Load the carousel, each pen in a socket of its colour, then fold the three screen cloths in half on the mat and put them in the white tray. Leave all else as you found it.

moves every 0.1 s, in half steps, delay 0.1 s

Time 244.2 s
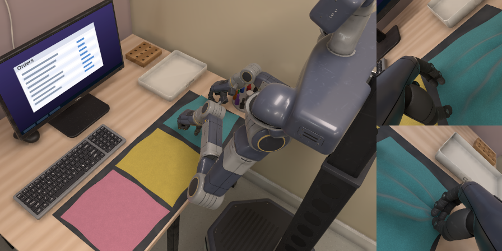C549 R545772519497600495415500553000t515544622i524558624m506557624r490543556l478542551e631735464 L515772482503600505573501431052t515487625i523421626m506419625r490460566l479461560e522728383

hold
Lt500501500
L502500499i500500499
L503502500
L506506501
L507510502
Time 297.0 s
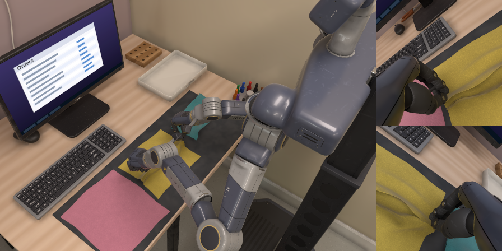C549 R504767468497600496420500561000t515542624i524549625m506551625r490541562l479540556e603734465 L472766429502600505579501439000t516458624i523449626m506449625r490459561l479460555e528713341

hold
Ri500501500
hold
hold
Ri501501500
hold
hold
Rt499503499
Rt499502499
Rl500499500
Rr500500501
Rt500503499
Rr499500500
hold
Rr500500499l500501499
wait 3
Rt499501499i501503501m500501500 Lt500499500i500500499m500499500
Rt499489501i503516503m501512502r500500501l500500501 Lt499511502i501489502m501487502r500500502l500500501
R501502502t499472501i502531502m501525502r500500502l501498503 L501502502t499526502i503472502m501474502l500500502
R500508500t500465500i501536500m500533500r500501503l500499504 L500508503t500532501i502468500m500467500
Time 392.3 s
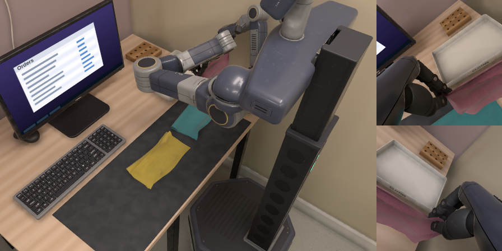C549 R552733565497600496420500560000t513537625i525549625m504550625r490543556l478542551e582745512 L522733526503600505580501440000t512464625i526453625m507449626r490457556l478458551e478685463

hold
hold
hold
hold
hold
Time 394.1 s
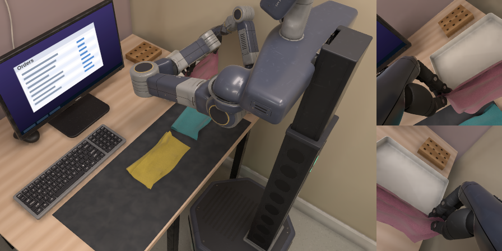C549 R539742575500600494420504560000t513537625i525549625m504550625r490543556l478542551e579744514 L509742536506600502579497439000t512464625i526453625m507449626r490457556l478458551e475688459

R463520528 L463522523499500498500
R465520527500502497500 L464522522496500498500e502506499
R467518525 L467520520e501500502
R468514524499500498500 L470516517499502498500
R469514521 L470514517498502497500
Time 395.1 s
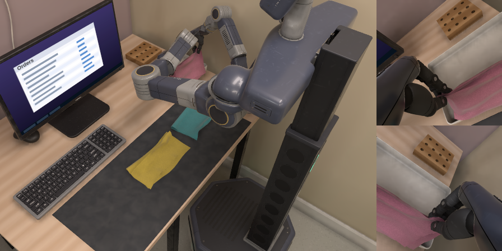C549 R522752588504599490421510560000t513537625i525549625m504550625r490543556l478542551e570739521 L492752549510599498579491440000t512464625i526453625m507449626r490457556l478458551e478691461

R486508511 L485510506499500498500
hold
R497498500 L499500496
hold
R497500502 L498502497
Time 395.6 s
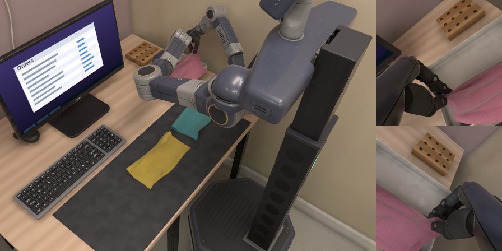C549 R520754590506599490421511560000t513537625i525549625m504550625r490543556l478542551e569738522 L489753551511599498579490440000t512464625i526453625m507449626r490457556l478458551e478692461

R490508507499500498500 L491510502497502500500e502496503
R484514512498500497500 L485518506496502498500
R482518513498502497500 L482520509496500495500
R482520513498502497500 L482522509496500495500
R480520513498500497500 L482522509498500497500
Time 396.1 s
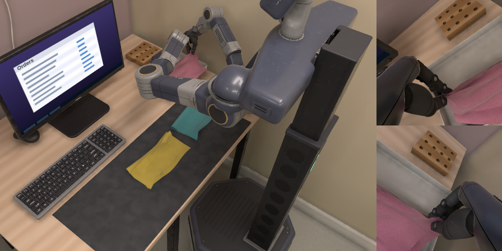C549 R517757592508599488421514560000t513537625i525549625m504550625r490543556l478542551e567736524 L486757553514599496579487440000t512464625i526453625m507449626r490457556l478458551e480693463

R481518514498500497500 L480522507496500498500
R482520513498500497500 L482522509495502496500
R482520513498500497500 L482522509496502495500
R482520513498500497500 L482522509498500497500
R482518513 L483520508498500497500
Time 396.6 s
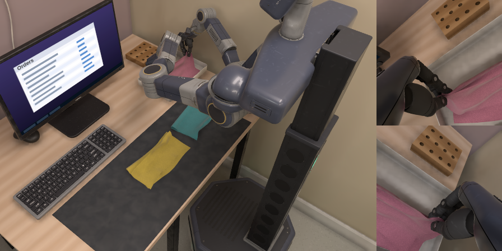C549 R512763596511598484422519559000t513537625i525549625m504550625r490543556l478542551e564733528 L481763557517598493578482440000t512464625i526453625m507449626r490457556l478458551e484695467

R484516512500502497500 L484518505
R484514509 L485518504
R486514508 L487518502
R489514508 L488516504
R487512510 L488516504
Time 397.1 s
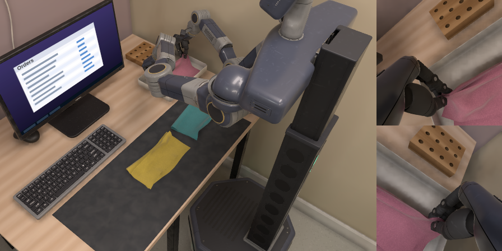C549 R508768599513598484422520560000t513537625i525549625m504550625r490543556l478542551e563731530 L478768560518598493578481440000t512464625i526453625m507449626r490457556l478458551e488696470

R487512510 L488516504
R487514510 L488516504
R487514510 L490516503
R488512507 L488516501
R488510507 L488514501
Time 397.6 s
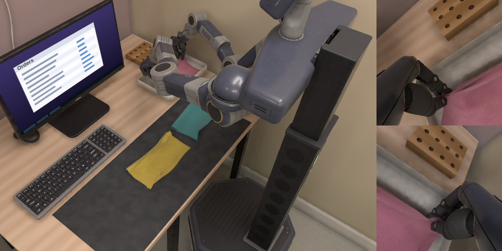C549 R505772601513598484422520560000t513537625i525549625m504550625r490543556l478542551e561729532 L475772562518598492578481440000t512464625i526453625m507449626r490457556l478458551e492697473

R491508504 L492510499
R495504504 L495508496
hold
R497498500
hold
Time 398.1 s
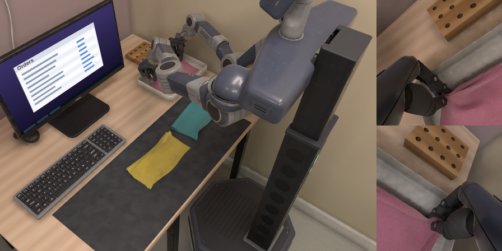C549 R503774603513598484422520560000t513537625i525549625m504550625r490543556l478542551e561728533 L473774564518598493578481440000t512464625i526453625m507449626r490457556l478458551e496698475

hold
R497500500t505534485 L498504494
R497502500t504527489i495489495m501490494r500499502l500499501 L498506494t505475490i495508496m498512493r500501502l500501501
R498502501t503508496i498503499m501504498r500499504l501499503 Lt504493497i497495500m499497497r500501503l500501502
Rt502503499i499504500m502503500r500497507l501498507 L500502493t503497499i499492501m500497499r500502508l501502507
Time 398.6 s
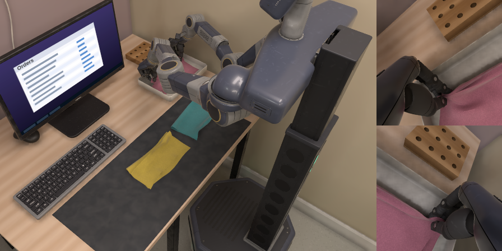C549 R503775603513598484422520560000t513537625i524551626m505551625r490542557l478541551e561728533 L473775564518598493578481440000t511464625i526453624m505448626r490458557l478459551e497698476

R499496498502500503500t502493499i500511500m501512500r500498508l501499505 Lt504506500i499483501m502488500r500501505l501501505
R499492496504500505500t501495500i500507500m501506501l500499503 L504496495502500503500t504502501i499492499m502494501
R499488496505500506500t501487500i500513499m500513500l500500502 L505488494505500506500t502510500i499484497m501488500r500500502l500500502
R501484494506500508500t500486500i500513499m500513500 L504484492505500506500t500513500i500485499m500488500
R502478496506500508500t500489500i500511500m500511500r500500501l500500502 L504480495506500508500t499511500r500500502
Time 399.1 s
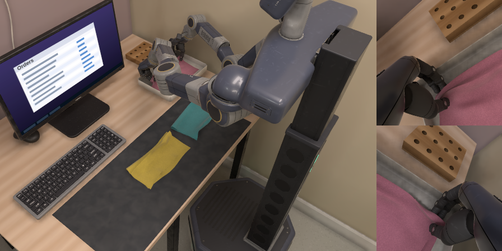C549 R503774603509599487422515560019t515530624i524564625m507564625r490540565l479539558e562729532 L472774563515599495579485440018t516469625i523437624m507436625r490459563l478460558e494698474

R502476496506500508500m500505500 L504476495506500508500i500494501r500500502l500500501e478488487
R504478495505500506500l500500501 L505478494505500506500
R504482495505500506500 L505482494505500506500
R505478494507500510500 L507478492507502510500l501501501
R510474490508500511500 L508472491508502511500
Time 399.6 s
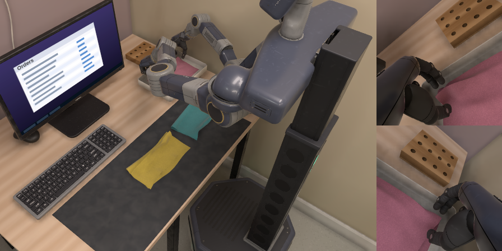C549 R504768602501600493421505561036t515521624i524573626m507572625r490540566l478539559e564733528 L473768563507600501579495439036t515478625i523427625m506427626r490459566l478460559e486696469

R516476485506500508500 L516476485506500508500
R523482480 L524482479
R527486479 L529486478
R529488478 L529488478
R529488478 L529490478500500500500e490494490
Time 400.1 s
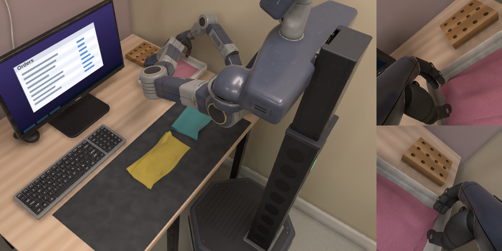C549 R509763598497600496421500561036t515521624i524573626m507572625r490540566l478539559e569738523 L479763558503600504579500439036t515478625i523427625m506427626r490459566l479461560e482695464

R527490479 L527490479e491492492
R521492484 L521492484
R512494489 L513494490
R505496494
L500498497
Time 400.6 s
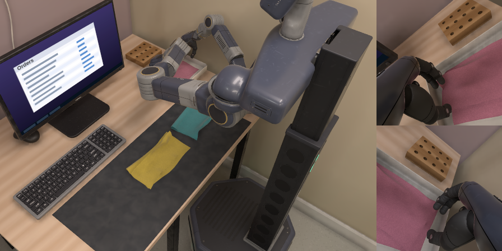C549 R514762595497600496421500561036t515521624i524573626m507572625r490540566l478539559e572739520 L484762555503600504579500439036t515478625i523427625m506427626r490459566l479461560e480694463

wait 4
L500500497
R499498496 L499500496
hold
hold
hold
R502496496 L500504500
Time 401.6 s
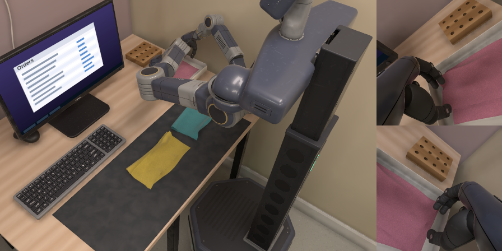C549 R514761594497600496421500561036t515521624i524573626m507572625r490540566l478539559e572739520 L484762555503600504579500439036t515478625i523427625m506427626r490459566l479461560e480694462

R507492492 L497512502500502500500
R513484488 L492524503500504500500
R516476485 L491534504498506501500
R518474484 L489540506500506503500
R520474483 L489540508500506503500
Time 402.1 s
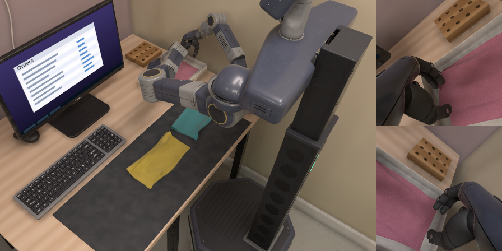C549 R517758592497600496421500561036t515521624i524573626m507572625r490540566l478539559e573740519 L482768556503600502577500437036t515478625i523427625m506427626r490459566l479461560e482696463

R522474483e498502494 L491536504e513510510
R521474484 L496526501500502500500
R520474483 L500520500
R518476484 L500516497
R514482489 L500514497
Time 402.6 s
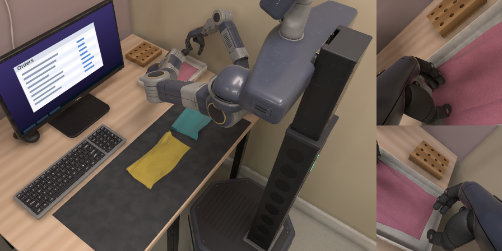C549 R523751587497600496421500561036t515521624i524573626m507572625r490540566l478539559e574741517 L480777558502600502576500434036t515478625i523427625m506427626r490459566l479461560e485700465

R510488493 L499514498
R504494495 L502510499
L502510496
L502510496
L505510496500498500500t501500499
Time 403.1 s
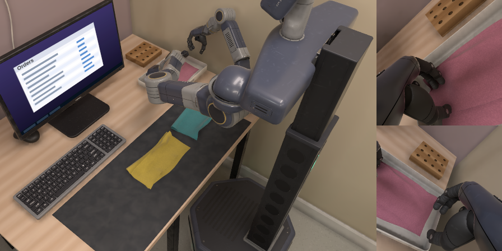C549 R524749586497600496421500561036t515521624i524573626m507572625r490540566l478539559e574741517 L480778558502600502576500434036t514479625i523427625m506428625r490459566l479461560e486701465

R500498500 L509510496
L511510494500496500500
L515510494500496500500
L518510494500496500500t501498500i500501500m500501500
L517510492499496498500t501493499i500504499m500504499r500500498l500500498
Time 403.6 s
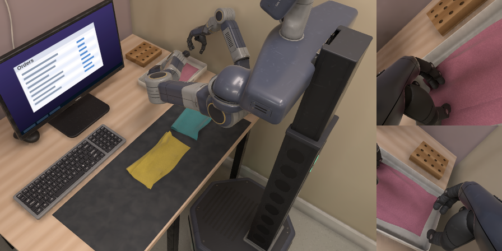C549 R524749587497600496421500561036t515521624i524573626m507572625r490540566l478539559e574741518 L482778558501600503578501437034t514477623i523427625m506428625r490459566l479461560e487701466

L517508492499496498500t502488498i500507499m500506499r500500497
L515508494499496498500m500506499l501500497
L514508495499496498500t501496500i500503500m500503500r500500497
L515506494499496498500t500501501r500500497l501499497
L517506492499496498500t500504502m500500501
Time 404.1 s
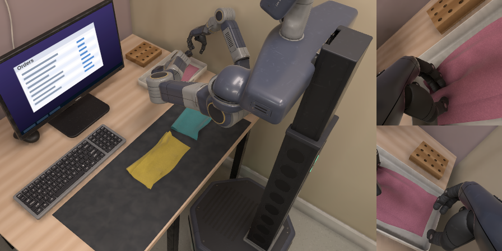C549 R524749587497600496421500561036t515521624i524573626m507572625r490540566l478539559e574741518 L484779557501600503580501440018t516466622i523433624m506434624r490460562l480461557e487702466

L517508492499496498500t500504502i500500501r500500497l500500498
L515508494499496498500t500505502r499499499l499499499
L516508495499496498500m500500501l499499500
L515508494499496498500t500504501i500501500r500499502l500500502
L512508493r500500503
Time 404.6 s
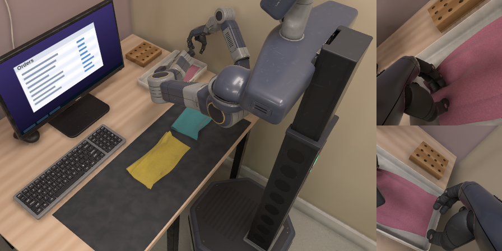C549 R524749587497600496421500561036t515521624i524573626m507572625r490540566l478539559e574741518 L487778557501600503582501443020t515469623i523433625m506434624r490459560l478460554e488702467

L511508494499498498500l501501502
L508506494r500501502l500500502
L506500495
L504492495r500500501
L502482496r500500501e494486502
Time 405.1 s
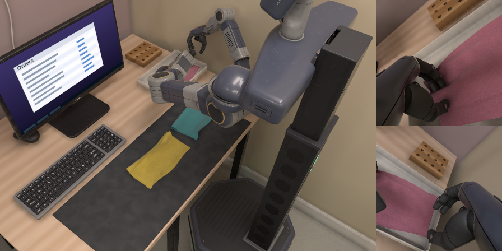C549 R524749587497600496421500561036t515521624i524573626m507572625r490540566l478539559e574741518 L489778556502600503583500444022t515471624i523434625m506434625r490460563l478460558e489702467

L500474497
L499470496t500507500i500494500m500494500r500500502l500500501
L500466490501502502500r500500502
L498462484501504502500
L497460482502504499500l501500501
